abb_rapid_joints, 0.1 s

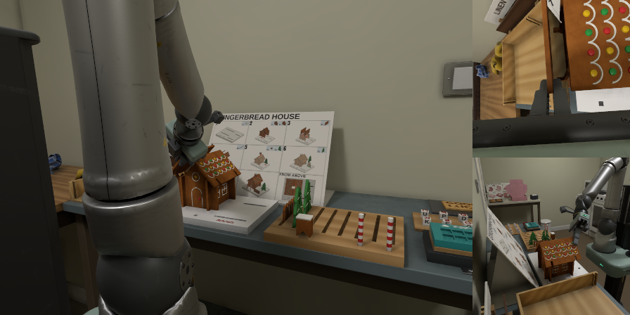R joints -17 -9 4 137 85 23 -40, 423 242 155, 52 61 -60, 1 -71 -71, 6. Torso joints 400. Base. Camera -213 -270 299, 87 47 -18, 47 -88 -4
MoveAbsJ [-17.0,-8.7,4.4,136.6,84.8,22.6,-39.5], vmax, fine, tool0;
g_MoveTo 6.0;
Set_torso [399.6];
Set_base [0.0,0.0,0.0];

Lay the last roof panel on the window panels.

MoveAbsJ [-16.8,-8.6,3.8,137.5,86.7,23.1,-42.3], vmax, fine, tool0;
g_MoveTo 5.0;
